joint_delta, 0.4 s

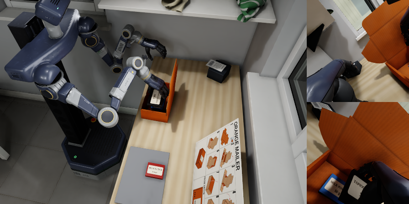R joints 8 73 -65 88 35 -99 62, 539 17 928, 0 0 -100, 100 1 0, 81, tips 15 0 126, 21 95 126, 4 97 125, -13 97 122, -28 94 107. L joints 35 30 -15 127 27 -93 -5, 486 264 976, 42 -4 -91, -90 8 -42, 72, tips 15 -3 124, 21 -91 125, 4 -91 126, -13 -91 121, -27 -89 109. Torso joints 486. Base. Camera 723 -834 1872, -15 63 -76, 97 22 -1

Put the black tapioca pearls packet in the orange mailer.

R416526499422494509525485t500514501i500491501m500497500r500498500l500500500 L499501500500500499501501t500500500i500500500m500500500r500500500l499497499 B500500500
